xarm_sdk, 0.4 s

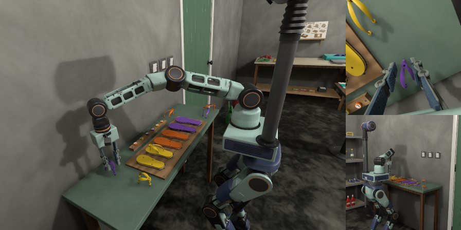R 530 446 72, -1 -1 -100, 29 96 -1, 34. Base. Camera -40 858 612, 44 -78 -44, -88 -47 -6
arm.set_servo_cartesian([529.6, 445.5, 72.4, -179.2, -0.4, 163.2])
arm.set_gripper_position(212)
base.move(0.0, 0.0, 0.0)

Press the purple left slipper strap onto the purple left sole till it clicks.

arm.set_servo_cartesian([530.5, 445.9, 66.1, -179.6, -0.2, 163.5])
base.move(-0.1, 0.0, 0.0)
